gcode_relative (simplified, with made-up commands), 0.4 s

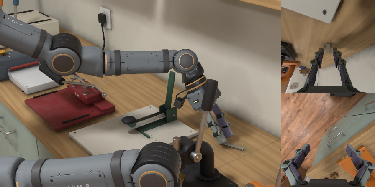R 641 -216 64, 0 0 -100, 0 100 0, 106. L 732 359 34, 50 -21 -84, 38 92 0, 30. Camera 740 -789 685, -18 89 -42, 98 19 -3

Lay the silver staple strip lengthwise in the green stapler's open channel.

T2 G91 G1 X0.6 Y0.0 Z-5.2 A0.3 B0.1 C-0.1 S30.1
